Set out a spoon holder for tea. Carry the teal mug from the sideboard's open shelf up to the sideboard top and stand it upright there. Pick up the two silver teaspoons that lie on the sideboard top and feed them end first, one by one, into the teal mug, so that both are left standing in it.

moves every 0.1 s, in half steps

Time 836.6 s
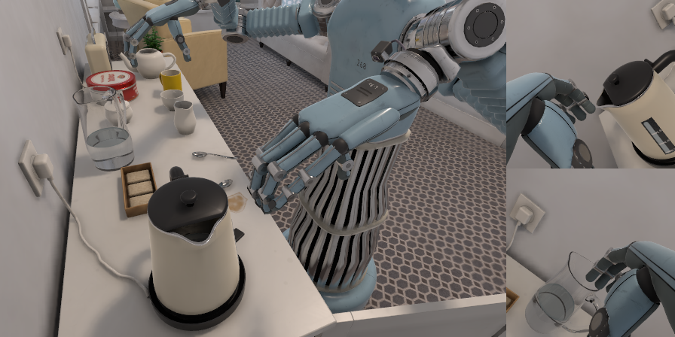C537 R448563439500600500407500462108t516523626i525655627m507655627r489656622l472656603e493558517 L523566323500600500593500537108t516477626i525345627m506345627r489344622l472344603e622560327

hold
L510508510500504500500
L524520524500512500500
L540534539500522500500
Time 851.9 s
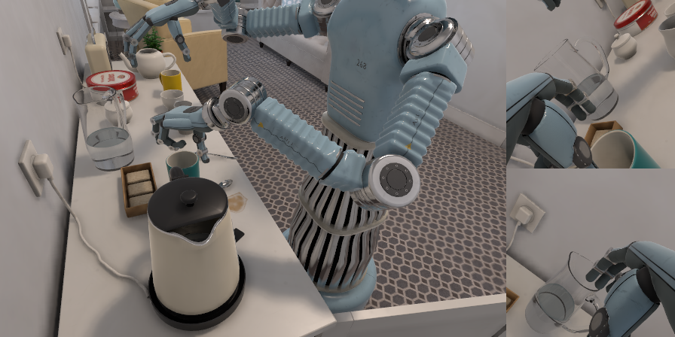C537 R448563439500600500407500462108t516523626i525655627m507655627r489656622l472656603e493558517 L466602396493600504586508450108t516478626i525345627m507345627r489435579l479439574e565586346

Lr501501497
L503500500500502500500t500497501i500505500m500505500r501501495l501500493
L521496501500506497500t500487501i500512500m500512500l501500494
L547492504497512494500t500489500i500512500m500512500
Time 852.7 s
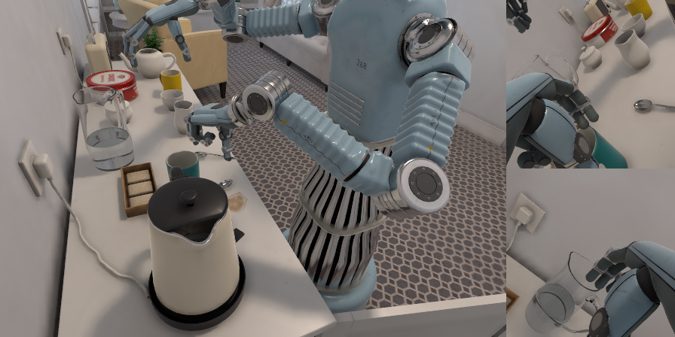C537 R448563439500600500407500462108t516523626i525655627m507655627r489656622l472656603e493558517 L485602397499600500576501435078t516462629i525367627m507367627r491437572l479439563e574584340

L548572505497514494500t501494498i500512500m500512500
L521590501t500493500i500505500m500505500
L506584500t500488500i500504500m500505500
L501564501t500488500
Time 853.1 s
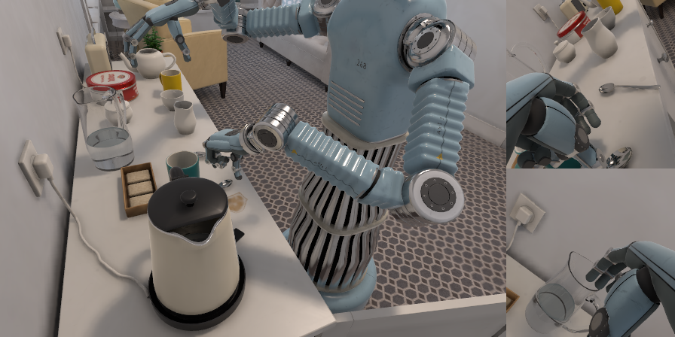C537 R448563439500600500407500462108t516523626i525655627m507655627r489656622l472656603e493558517 L492619397501600499572498430059t516452628i525377627m507377627r491437572l479439563e582590341

L501534501t500498500i500504500m500504500r500500499l501500499
L501510499t500497500i500501500m500501500r499500500l501500500
Lt500496500i500503500m500503500r500500499l501500499
L500500500t500489500i500505500m500506500r500500497l501500497
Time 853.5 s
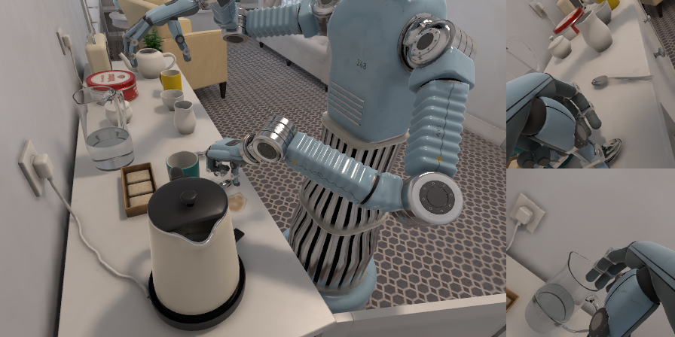C537 R448563439500600500407500462108t516523626i525655627m507655627r489656622l472656603e493558517 L492623398501600499572498430049t516445628i525380627m507380627r491437571l479439562e584592342

Lt500499500i501500500m500501500r500499500l501500500
L500504500t500501500i500497500m500497500
L497508500l500500502
L497510500
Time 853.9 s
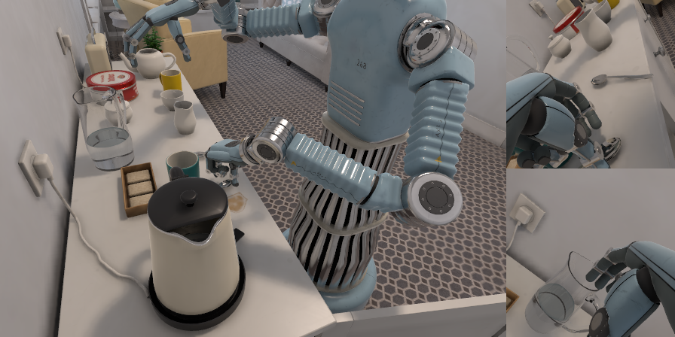C537 R448563439500600500407500462108t516523626i525655627m507655627r489656622l472656603e493558517 L492624398501600499572498430045t516442628i526380627m507381627r491437571l480439562e583592343

L497510500
L499510501
L499510501
L497510500
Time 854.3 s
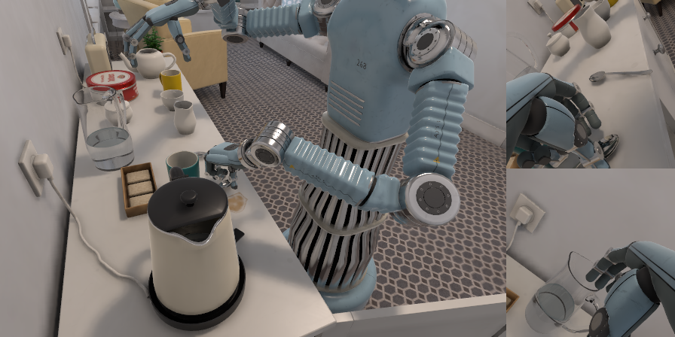C537 R448563439500600500407500462108t516523626i525655627m507655627r489656622l472656603e493558517 L491627398501600499572498430047t516443628i525379627m507379627r491437571l479439562e583593343

L499510499
L500510500
L501510501
L501510501
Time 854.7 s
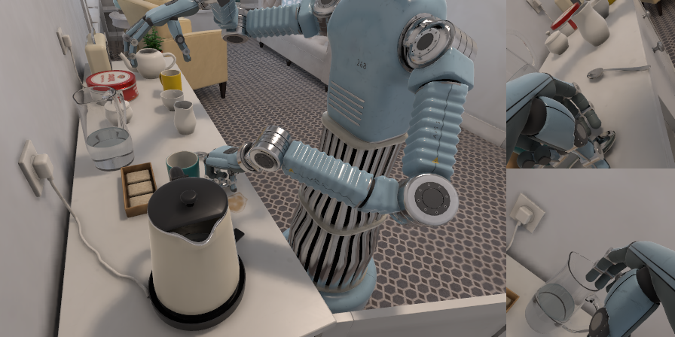C537 R448563439500600500407500462108t516523626i525655627m507655627r489656622l472656603e493558517 L491629398501600499572498430047t516443628i525379627m507379627r491437571l479439562e584594344

L500512500
L501512499
L501510499
L500500500500500500500
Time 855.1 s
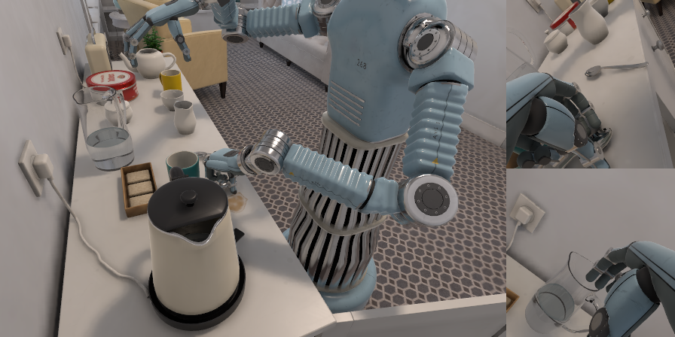C537 R448563439500600500407500462108t516523626i525655627m507655627r489656622l472656603e493558517 L490631398501600499572499430047t516443628i525379627m507379627r491437571l479439562e584594345

hold
Li501500501
hold
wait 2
L503502500499500499500
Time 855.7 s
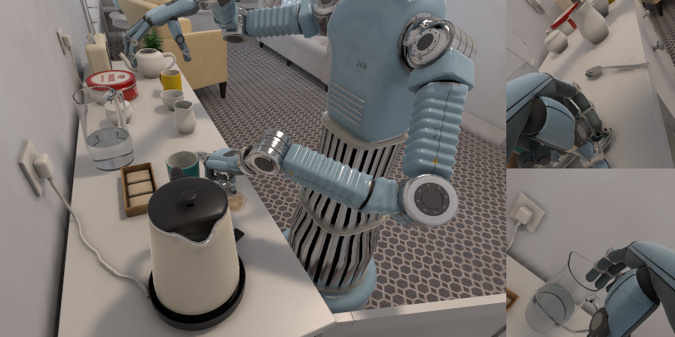C537 R448563439500600500407500462108t516523626i525655627m507655627r489656622l472656603e493558517 L490631398501600499572499430047t516443628i526379627m507379627r491437571l479439562e584594344

hold
L501506499t500496499i500505500m500505500
hold
Lt500496499m500505500
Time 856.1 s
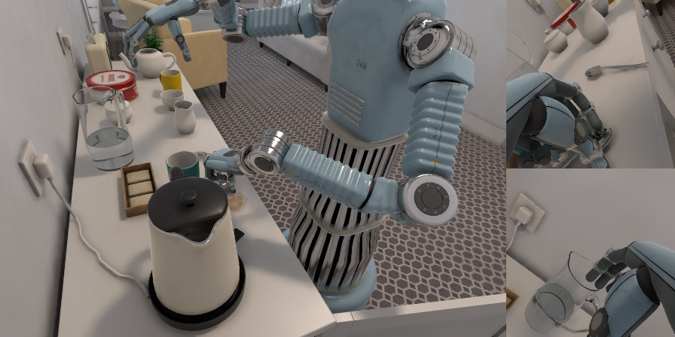C537 R448563439500600500407500462108t516523626i525655627m507655627r489656622l472656603e493558517 L490631398501600499572499430040t516439627i526382627m507384627r491437571l479439562e584594344

Lt500495499i499505500m500505500
Lt500495499i499505500m500505500
Lt500495499i500505500m500505500
L501504499t500495502i500505501m500505500
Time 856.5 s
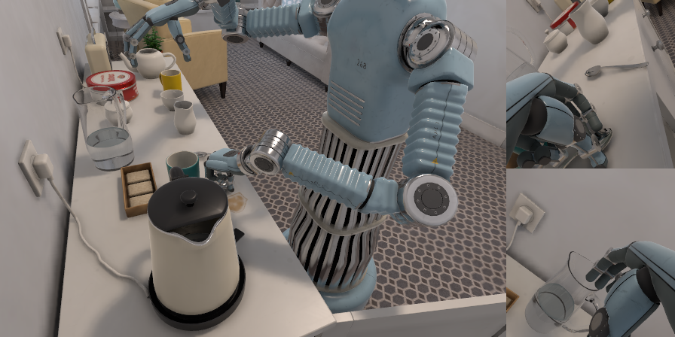C537 R448563439500600500407500462108t516523626i525655627m507655627r489656622l472656603e493558517 L490631398501600499572499430028t516432626i526385627m507389627r491437571l479439562e584594345

Lt500496500i500505501m500505500
Lt500497501i500505501m500500501
Lt500501499i500505500m500499500
Lt500502499i500501500
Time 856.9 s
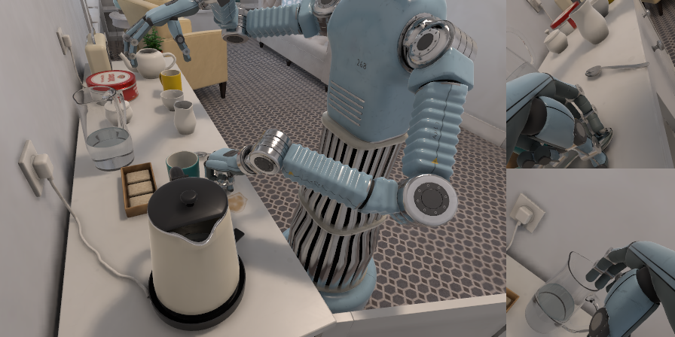C537 R448563439500600500407500462108t516523626i525655627m507655627r489656622l472656603e493558517 L490631398501600499572499430025t516431628i526389627m507390628r491437571l479439562e584594345

Lt500497499i499502500m500504499r500500499l501500499
Lt500491499i499503500m500506499r500501496l501500497
Lt500489498i499506499m500507498l501500496
L501504499r500500496
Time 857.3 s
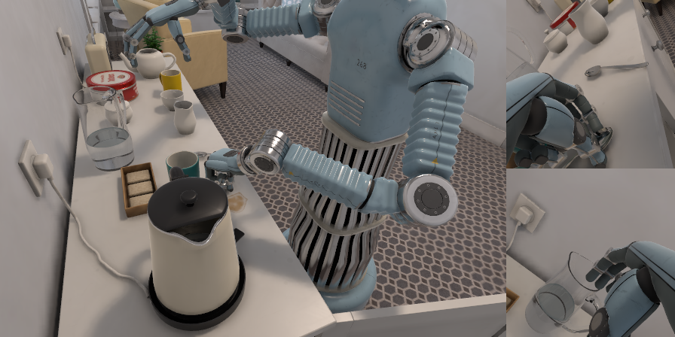C537 R448563439500600500407500462108t516523626i525655627m507655627r489656622l472656603e493558517 L490631398501600499572499430022t516429627i526389627m507391627r491438568l479439559e584594344

Lr500500496l501500497
Lt501491499r499500496l501500497
Li499506500r499500496l501500497
Lr499500496l500500497
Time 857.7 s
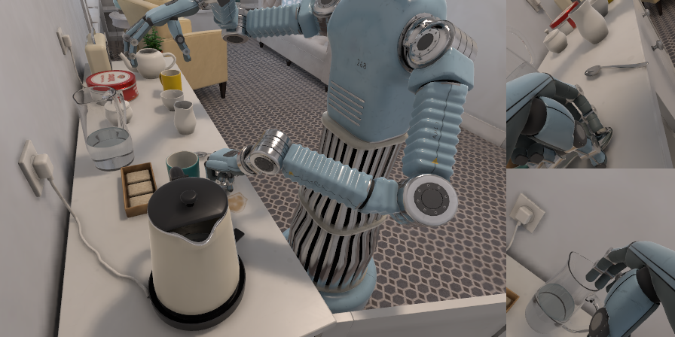C537 R448563439500600500407500462108t516523626i525655627m507655627r489656622l472656603e493558517 L490631398501600499572499430022t516429628i526390627m507392627r491438564l479439555e584594345

L501502499
L501492499r500500497l500500497
L501478499501500499500
L500460500506496500500r500499498l500499497
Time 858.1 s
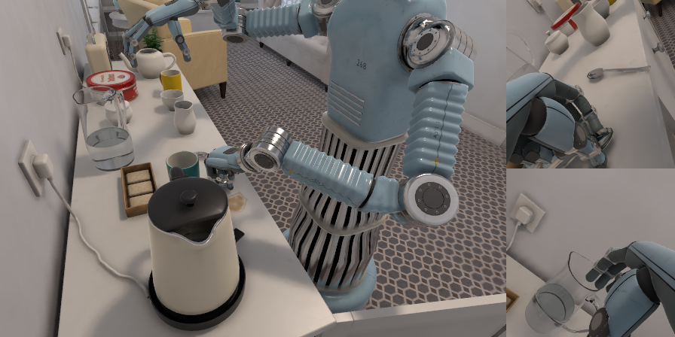C537 R448563439500600500407500462108t516523626i525655627m507655627r489656622l472656603e493558517 L491628398502600500572499431022t516429628i525390627m507392627r491438560l478438552e584593344

L499446499511490497500
L500434497518486496500r499498499
L500428494525482497500
L499428493530478495500r499498499
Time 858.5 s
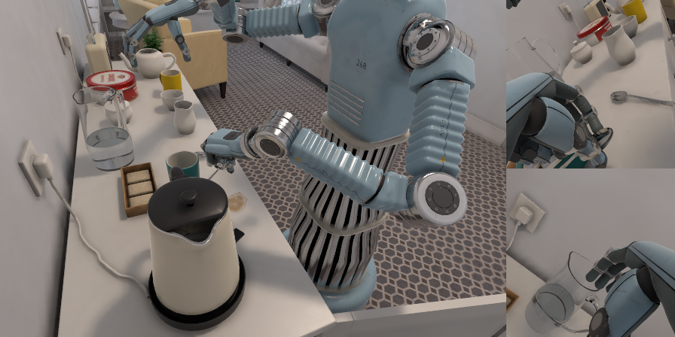C537 R448563439500600500407500462108t516523626i525655627m507655627r489656622l472656603e493558517 L490613397503599516580507440022t516429628i525390627m507392627r490437559l478437551e584591342

L496430496528478494500
L490432496528478494500
L484434496530478495500
L484448496528480497500
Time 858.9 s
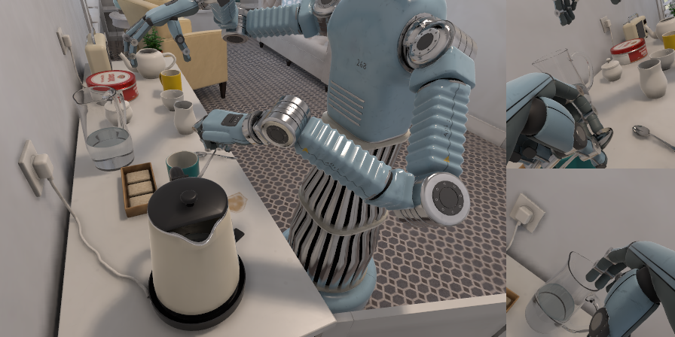C537 R448563439500600500407500462108t516523626i525655627m507655627r489656622l472656603e493558517 L488598397503592538589515457022t516429628i525390627m507392627r490436558l478437551e585590341

L484462496527480495500
L483470495528478494500
L482472496530478495500
L482474496528478497500
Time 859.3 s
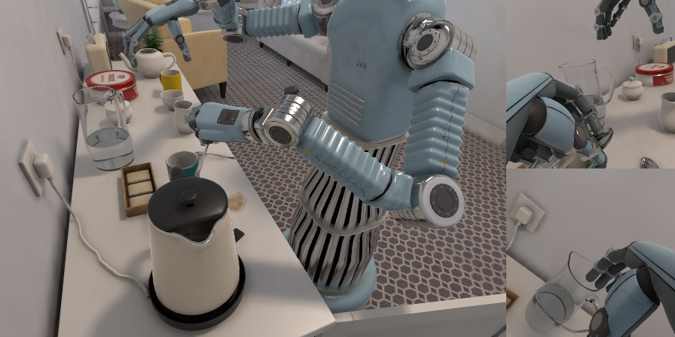C537 R448563439500600500407500462108t516523626i525655627m507655627r489656622l472656603e493558517 L484591397499582558595518476022t516429628i525390627m507392627r490436558l478437551e585593343

L480474497527478495500
L480474497527478495500
L477474497528478497500
L476476499530478495500
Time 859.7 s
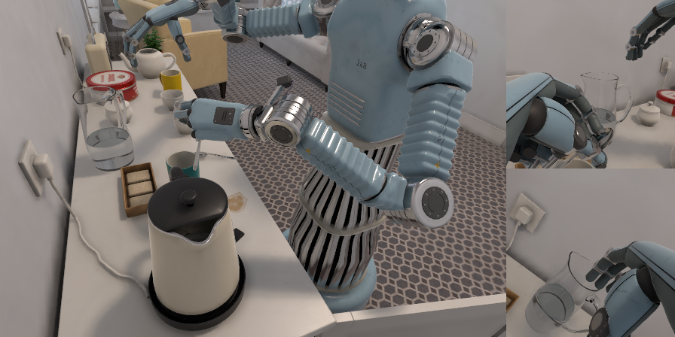C537 R448563439500600500407500462108t516523626i525655627m507655627r489656622l472656603e493558517 L478584397491568573598517496022t516429628i525390627m507392627r490436558l478437551e584597347

L475476497528478494500
L476476496527478495500
L476476499527478495500
L477480500527478495500
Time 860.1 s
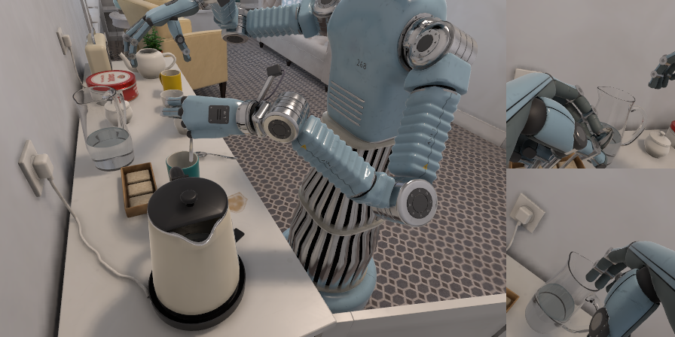C537 R448563439500600500407500462108t516523626i525655627m507655627r489656622l472656603e493558517 L473579397482554582598512514022t516429628i525390627m507392627r490436558l478437551e581601352

L477482497528478497500
L476490499528478497500
L472500500527480495500
L475512500521482496500
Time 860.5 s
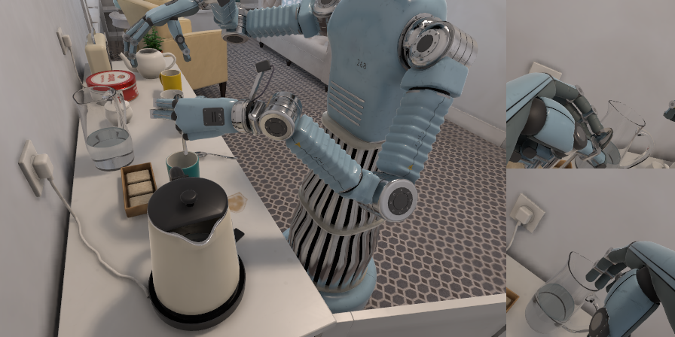C537 R448563439500600500407500462108t516523626i525655627m507655627r489656622l472656603e493558517 L466576397468534588594503533022t516429628i525390627m507392627r490436558l478437551e578606361

L482518502517486497500
L492514500
L497504500503498500500
L500500500
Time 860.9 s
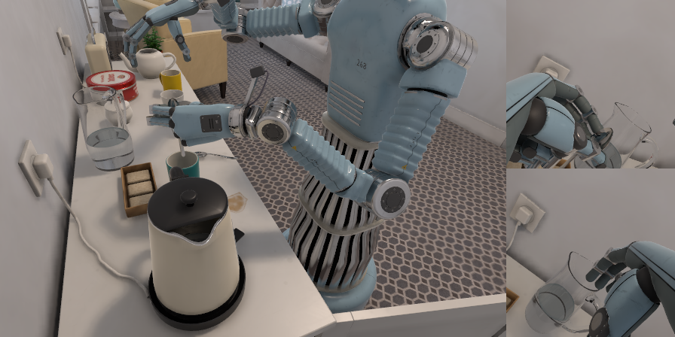C537 R448563439500600500407500462108t516523626i525655627m507655627r489656622l472656603e493558517 L464579397464529589593500537022t516429628i525390627m507392627r490436558l478437551e578609366

hold
L501502501
L500512503
L500524506
L501542501
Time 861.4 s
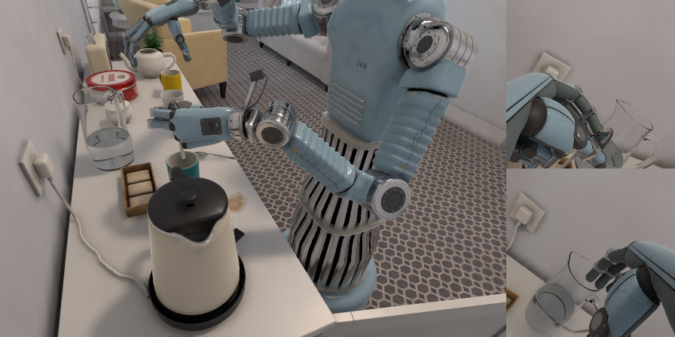C537 R448563439500600500407500462108t516523626i525655627m507655627r489656622l472656603e493558517 L464581398465529589593500537022t516429628i525390627m507392627r490436558l478437551e579610367

L503556494
L504560487
L505560486
L506554489t501491498m499506500r500499499
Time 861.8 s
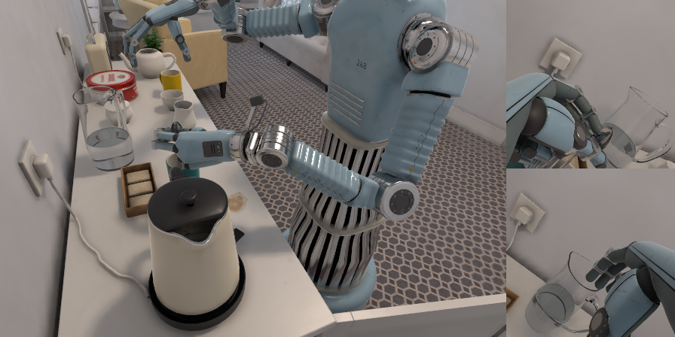C537 R448563439500600500407500462108t516523626i525655627m507655627r489656622l472656603e493558517 L464594396465529589593500537022t516429628i525390627m507392627r490436558l478437551e585612368

L504544490
L504530493
L504520496t501493498i500504499m500504499
Lt500498500i500502500m500501500
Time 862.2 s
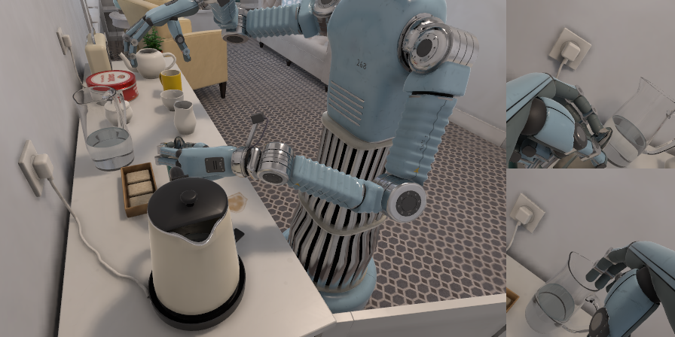C537 R448563439500600500407500462108t516523626i525655627m507655627r489656622l472656603e493558517 L465602394464529589593500537022t516429628i525389627m506392628r490435557l478437551e588613367

L500502500t500501498i500499500m500499500
Lt501500498i500497500m500497500
Lt501502499i500495500m500495500
Lt500512500i500488500m500487499r500501506l501501505
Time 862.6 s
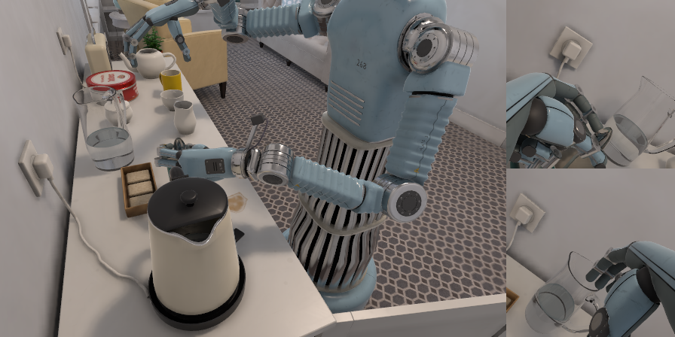C537 R448563439500600500407500462108t516523626i525655627m507655627r489656622l472656603e493558517 L465602394464529589593500537027t516431627i526386627m506388628r490435557l478437551e588613367

Lt500513501i500491500m500490499r500501505l501501504
Lt500509500i500496500m500494499r500501509l501501507
Lt500503500r500500505l501500503
Lr500499505l502502505
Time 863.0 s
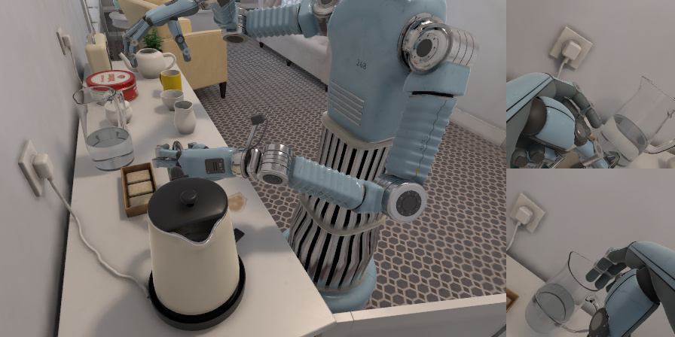C537 R448563439500600500407500462108t516523626i525655627m507655627r489656622l472656603e493558517 L465602394464529589593500537047t516442627i526378628m506379627r491437566l479439558e588613367

Lr500500503l502501504
Lr500500503
Lr500500502l501499502
Lr500500502
hold
Ll500500501
Rr500498501
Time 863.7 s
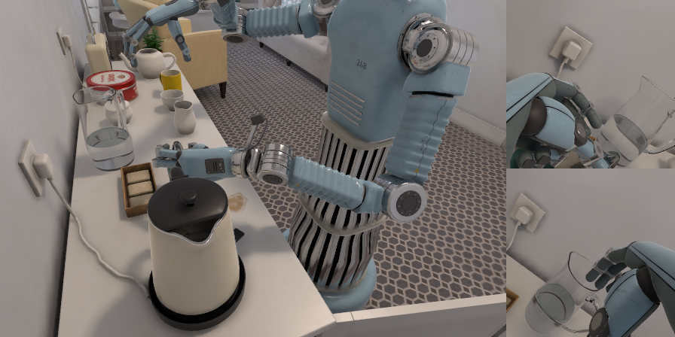C537 R448563439500600500407500462108t516523626i525655627m507655627r489656622l472656603e493558517 L465602394464529589593500537047t516442627i526379628m506379627r491437571l480439563e588613367

Rr499479504l501490507
Rr500432491l504453517
Ri501500500r501419466l508417496
Rr501438449l507422460
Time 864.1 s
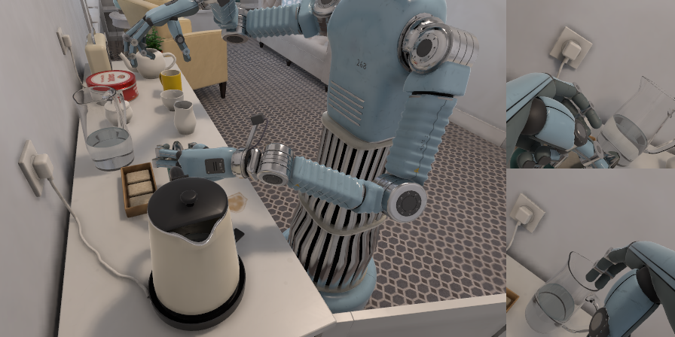C537 R448563439500600500407500462108t516523626i525655627m507655627r488590613l476605619e493558517 L465602394464529589593500537047t516442627i526379628m506379627r491437571l479440563e588613367

Rr501475464l503457449
Rr501493481l500490465
Rt500499500l501498489
Rt500501500i500498500m500498500r501498496l502499493
